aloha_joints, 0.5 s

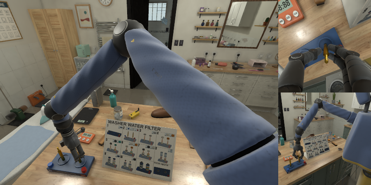R joints 111 -10 -130 95 -45 17 -20, 677 216 106, 0 0 -100, -83 -55 0, 17, tips 0 -20 177, 15 19 178, -15 19 178. Torso joints 821. Base. Camera 145 -24 801, 83 -22 -51, -25 -97 0
[1.935, -0.167, -2.275, 1.651, -0.782, 0.296, -0.349, 0.11, 0.000, -0.020, 0.177, 0.015, 0.019, 0.178, -0.015, 0.019, 0.178, 0.821, 0.000, 0.000, 0.000]

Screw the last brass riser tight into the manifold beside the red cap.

[2.050, -0.272, -2.441, 1.678, -0.529, 0.362, -1.281, 0.11, 0.000, -0.020, 0.176, 0.015, 0.020, 0.178, -0.015, 0.020, 0.178, 0.821, 0.000, 0.000, 0.000]
